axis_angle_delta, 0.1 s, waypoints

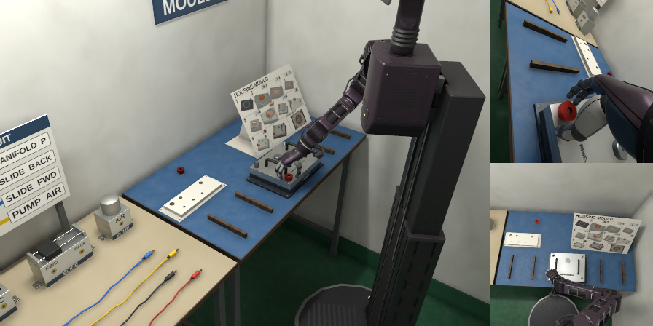R 324 -186 76, 0 0 -100, 97 25 0, 48, tips 13 9 104, 21 70 105, 4 68 105, -8 34 52, -18 33 47. Base. Camera 322 1175 1070, 10 -82 -57, -99 -12 0

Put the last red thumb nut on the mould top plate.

position: 0.0 0.0 0.2; gripper: 4.8; thumb: 0.0 0.0 0.0; index: -0.1 -0.1 0.0; middle: 0.1 0.0 0.0; ring: 0.0 0.0 0.2; little: 0.0 0.0 0.1
base: 0.0 0.0 0.0
